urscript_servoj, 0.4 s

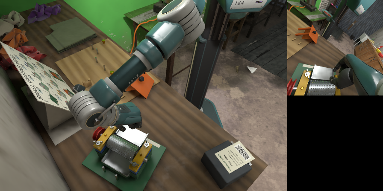R joints 92 22 125 41 61 106 -1, 482 -476 980, 1 1 -100, -55 83 0, 8, tips 15 31 125, 15 63 126, 7 44 74, -10 40 66, -21 39 60. Torso joints 788. Base. Camera 837 -440 1556, -64 4 -77, 8 100 -2
servoj([1.5970, 0.3849, 2.1783, 0.7160, 1.0638, 1.8435, -0.0156])
rq_move(235)
set_thumb([0.015, 0.031, 0.125])
set_index([0.015, 0.063, 0.126])
set_middle([0.007, 0.044, 0.074])
set_ring([-0.010, 0.040, 0.066])
set_little([-0.021, 0.039, 0.060])
set_torso([0.788])
set_base([0.000, 0.000, 0.0000])

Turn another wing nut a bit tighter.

servoj([1.5698, 0.2415, 2.1031, 0.7195, 0.8935, 1.8209, -0.4318])
set_index([0.014, 0.063, 0.126])
set_ring([-0.010, 0.040, 0.065])
set_base([0.000, 0.000, -0.0006])
